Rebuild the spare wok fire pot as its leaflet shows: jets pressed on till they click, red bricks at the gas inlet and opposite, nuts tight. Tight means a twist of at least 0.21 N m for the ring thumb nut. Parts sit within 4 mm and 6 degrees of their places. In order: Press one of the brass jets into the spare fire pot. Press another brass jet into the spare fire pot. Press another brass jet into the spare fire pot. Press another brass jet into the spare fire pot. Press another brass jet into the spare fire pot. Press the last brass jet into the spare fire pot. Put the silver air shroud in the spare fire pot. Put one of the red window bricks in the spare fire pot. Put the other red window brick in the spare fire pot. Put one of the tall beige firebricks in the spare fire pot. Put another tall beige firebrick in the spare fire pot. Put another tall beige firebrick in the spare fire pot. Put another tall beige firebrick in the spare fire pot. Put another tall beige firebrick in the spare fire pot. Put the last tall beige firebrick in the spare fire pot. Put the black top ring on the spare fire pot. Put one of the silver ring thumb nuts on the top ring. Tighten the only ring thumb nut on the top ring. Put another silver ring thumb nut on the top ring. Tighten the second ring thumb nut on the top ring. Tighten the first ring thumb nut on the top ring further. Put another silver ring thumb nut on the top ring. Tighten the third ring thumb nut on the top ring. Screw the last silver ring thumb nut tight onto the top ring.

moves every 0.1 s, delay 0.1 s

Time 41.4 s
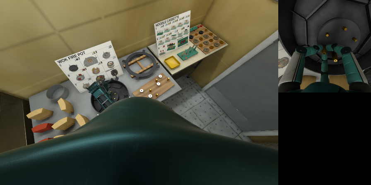C567 R435687329496600499520500402011t500486650i511506650m488507650e485641265

R500498500m531480474
R500498500m531480474
Rm531480474
Rm531480474
Rm531480473
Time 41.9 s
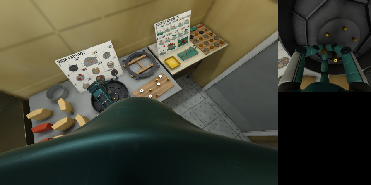C567 R436686328497600499520500402011t500486650i511506650m488507650e486641264

Rt500519489i476486483m525484482
R500499500t500507497i491495495m509494495
Rt500499500i501500500m499500500
R500500500t500499500
Rt500499499i501501499m499501499
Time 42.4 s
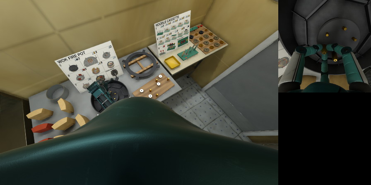C567 R436686329496600499520500402015t500484651i513507651m486508651e486641265

R500496500t500498499i501501499m499501499
R500489500t500498500i502501500m498501500
R500477500t500498500
R501467500i502501500
R501457500t500498501i504502501m498501501
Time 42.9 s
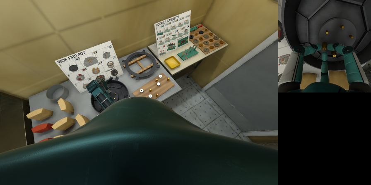C567 R436682328496600499520500402019t500481651i515508650m484509650e485641265

R503452500499501500500t500497501m497502501
R511457500499503499500t500497502i503502502
R520467500499506499500t500496501i504502501m496502501
R531482500500509499500
R541494500500512499500t500498500m497502501
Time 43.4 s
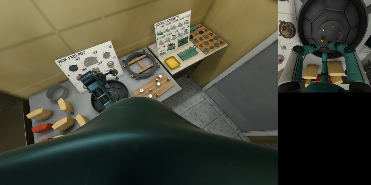C567 R442659328496600499514500401029t500477652i520511652m480511652e482639270

R550505500499514499500t500499500i502501500
R554511500499515499500t500499500
R556514500499516499500
R556514500500516499500
R556513500500516499500
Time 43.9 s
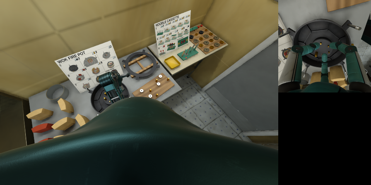C567 R468663328497600499488499401034t500475652i522513652m478513652e493642265

R556513500500516499500
R556513500500516498500
R556514500500516498500
R556514500500516498500
R556513500500516499500
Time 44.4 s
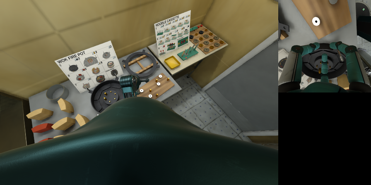C567 R497670329498600500460499408034t500475652i522513652m478513652e502645257

R556513500500516499500
R556513501500516499500
R555514501500516498500
R554513501501516498500
R547511500501514498500
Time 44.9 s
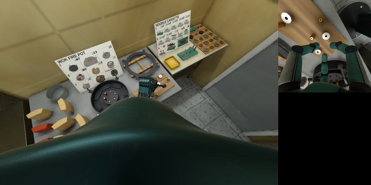C567 R526677329498600500435499424034t500475652i522513652m478513652e505645255

R539508500500511499500
R527506501500508499500
R517504501500505499500
R508502500
R503500500
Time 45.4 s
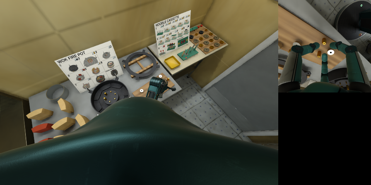C567 R542681328499600500424499435034t500475652i522513652m478513652e509644258

hold
hold
hold
R500504500
R499508501500500499500
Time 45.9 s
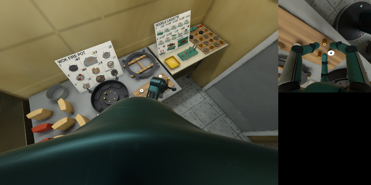C567 R542681329500600500424500435034t500475652i522513652m478513652e509644258

R499514500
R499519500
R500521500
R500520501t500502500i498499500m502499500
R500515500t500508500i493496500m507496500
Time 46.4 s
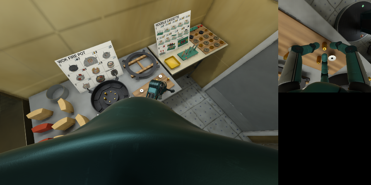C567 R542689329500600500424500435034t500475652i522513652m478513652e508645256

R500509500t500506500i495497500m505497500
Rt500508497i490494496m511494495
R500501500t500501500i499499500m502499500
Rt500503501i498499501m503499501
R500499500t500504499i494497498m505497498
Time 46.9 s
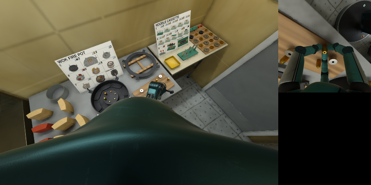C567 R542693329500600500424500435016t500483651i514508651m486508651e508645256

R500495500t500517491i478487486m521488486
R499489500t500526483i468482474m531482474
R495482501500499500500t500524485i471483477m529483477
R490477502500497500500i470483476
R481476504500494500500t500525484i469482475m530483476
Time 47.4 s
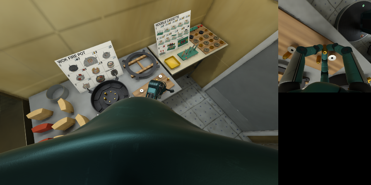C567 R541688329500600500425500434011t500486651i513507651m489507650e508645256

R471477505500491500500
R460483507500488500500
R452489508500486501500
R447493509500485501500
R446495510500484501500
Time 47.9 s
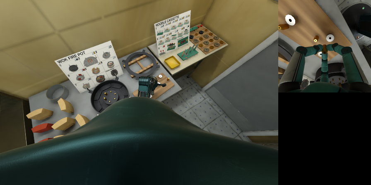C567 R525679332501600501437501423011t500486651i513507651m489507650e506645257

R446495510499484500500
R446495508499484501500
R447495503500483501500
R448496496500483501500
R449495489500484501500
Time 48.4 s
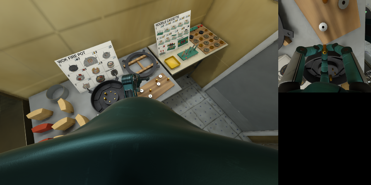C567 R494676335501600500465500406011t500486651i513507651m489506650e501644259

R450495483500484501500
R451495477500484501500
R452495474500484501500
R451495473499484501500
R452496474499484501500
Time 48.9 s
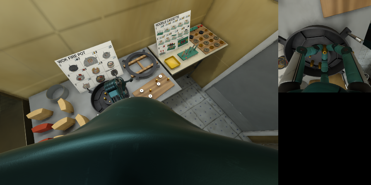C567 R468673325501600501493501400011t500486651i512507651m489506650e498644256

R455498476500485501500
R461502478500486501500
R469505482499489501500
R477507487499492501500i469481474m529483477
R487507493
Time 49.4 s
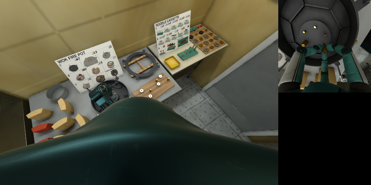C567 R448674314500600500517500401011t500486651i512507651m489506650e494644255

R494506497500498500500
R498504499
R500502500
R500500500500500501500
hold
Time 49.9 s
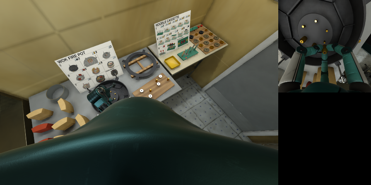C567 R445676312500600500520500402011t500486651i512507651m489506650e494644254

hold
hold
hold
R500504500500500499500
R500509500500500498500
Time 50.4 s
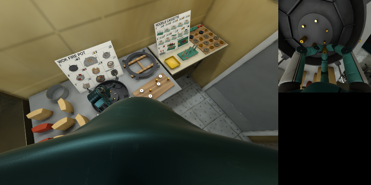C567 R445676312500600500520500402011t500486651i512507651m489506650e494644254

R500513500
R500515500
R500513500
R500511500
R500510500
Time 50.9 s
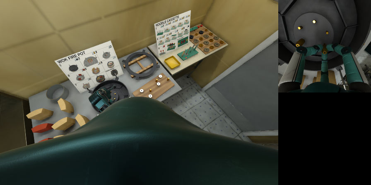C567 R445683312501600500520500402011t500486651i512507651m489506650e495645253

R500510500
R500509500i469481474m528483478
R500508499i469481474
R500505499i469481474m528483478
R500504499500500500500i469480474
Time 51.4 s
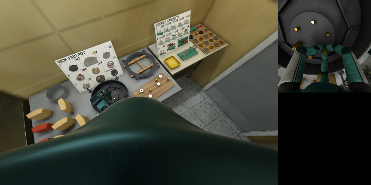C567 R445687312501600500520500402011t500486650i512507650m489506650e496645253

R500504500i469480474m529483478
Ri469480473m529483477
Ri469480473m529483477
R500501500i469480473
R500498500t500526483i469480473m529483477
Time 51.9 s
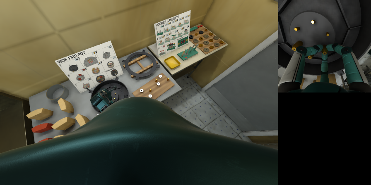C567 R445687313501600501520500402011t500486650i512507650m489506650e496645253

Ri469480473
Ri469480473
Rt500525484i469480473
Ri469480474
Rt500520489i475484482m523486484
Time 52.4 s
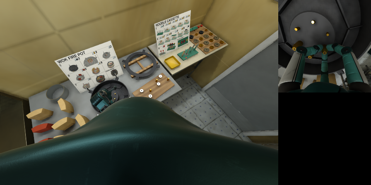C567 R445687312501600500520500402011t500486651i512507650m489507650e496645252

Rt500507497i491494495m508495496
R500500500t500499500i501500500m499500500
R500501500t500499500
Rt500499499i501500499m499501499
R500496500t500498499i501501499m499501499
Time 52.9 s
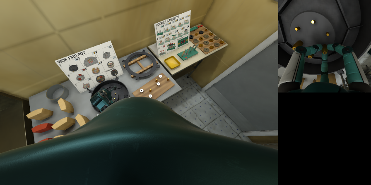C567 R445687312501600500520500402015t500484651i514508651m487508651e496645252

R500488500t500497500i502501500m498501500
R500475500t500497500i502501500m498501500
R501466500t500499500
R505460502500501500500t500498501i502501501m497502501
R511460505500503500500t500496501i504503501m495503501
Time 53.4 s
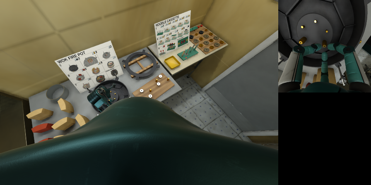C567 R445676312501600501520500402021t500480651i517510651m484509651e494644254

R521468510500505500500t500495501i505503501m495503501
R531479514500507500500t500496501i504502501m496502501
R542491519499510499500
R550499522500512499500
R553504523500513500500
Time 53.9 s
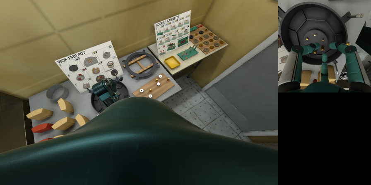C567 R458664318501600500510500400032t500475652i521512652m479512652e494644258

R554506523500513500500
R553506524500513499500
R553506524501513499500
R554506525501513499500
R554506524501513500500
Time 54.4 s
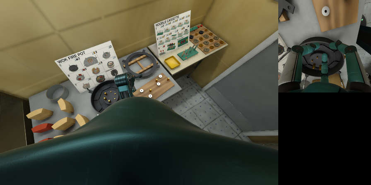C567 R489667331500600500484500401033t500475652i521512652m479512652e500644260

R554506524501513500500
R553506524500513499500
R553505525500513499500
R553505525501513499500
R554506524501514499500
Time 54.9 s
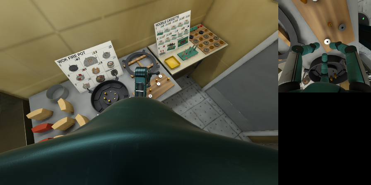C567 R517670344500600500461499408033t500475652i521512652m479512652e505642268

R554506524500514499500
R554506525500513500500
R553505525501513499500
R553505525501513499500
R552506524501513499500
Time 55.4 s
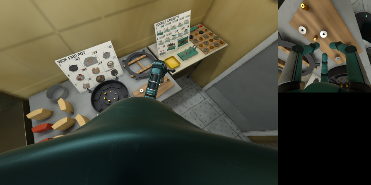C567 R545673356500600500440499420033t500475652i521512652m479512652e515637281

R551507523501512499500
R546509522501511499500
R537511518501509499500
R527512514501507499500
R515511508500504499500
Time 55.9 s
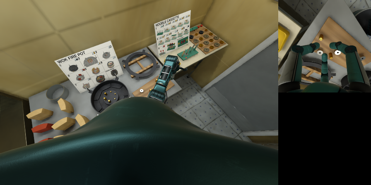C567 R568678366500600500426499433033t500475652i521512652m479512652e527626294

R506508504
R501505501501501500500
hold
hold
hold
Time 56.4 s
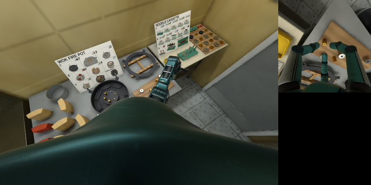C567 R571681368499600500424500435033t500475652i521512652m479512652e529623297

hold
R500503501
R500508501
R500514501
R499519501500499499500
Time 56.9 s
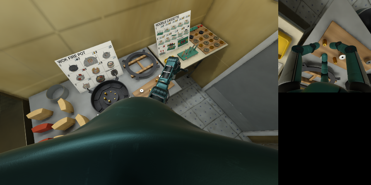C567 R571683368500600500424500435033t500475652i521512652m479512652e529623297

R499521500
R499520500t500503500i498499500m502499500
R500515500t500508500i494496500m507496500
R500509500500500500500t500504500i498499500m502499500
R500504500t500508497i490494496m510494496
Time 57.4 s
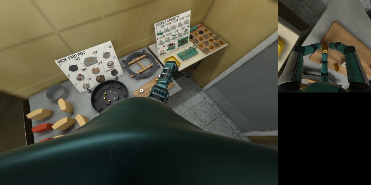C567 R571692369500600500424500435024t500480652i518511652m482510652e529622298

Rt500502500i499499500m502499500
Rt500503501i498499501m502499501
R500499500t500501499i497498499m502499499
R500495500t500515493i481489489m519489489
R499489499t500524485i471483478m529483478
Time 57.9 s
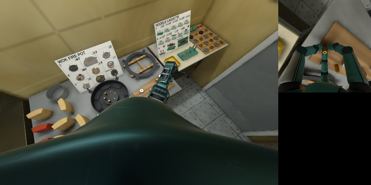C567 R571692369500600500424500435015t500484651i514508651m487508651e530621299

R495481498500499500500i472484479
R489476496500498500500i471483479m528484479
R479475493500495500500t500522487
R468478489499493500500t500525484i469482474m530482475
R457485486499491500500i469482475
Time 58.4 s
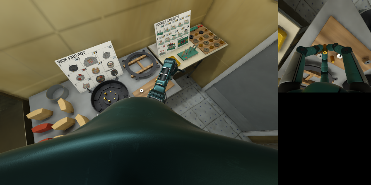C567 R565682366501600500428501431011t500486651i513507651m488507650e526626294

R450491483500489501500t500524485m530483476
R446495481500488501500
R445496481499488501500
R445496482499488500500
R445497482499488500500
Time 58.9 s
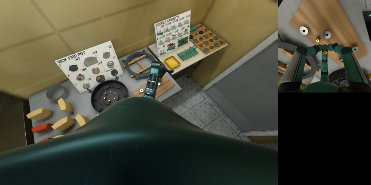C567 R538678357500600500443501418011t500486650i513507651m488507650e514636282

R444497482499488501500i470482476m529483477
R444496481499488501500
R445496481500488501500
R445496482500488501500
R445496482499488501500
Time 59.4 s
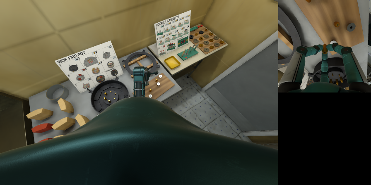C567 R510675348501600501462501408011t500486650i513507651m488507650e504642271

R445496482499488501500
R445496482500488501500
R445497481500488501500
R445496482500488501500
R445496482499488500500
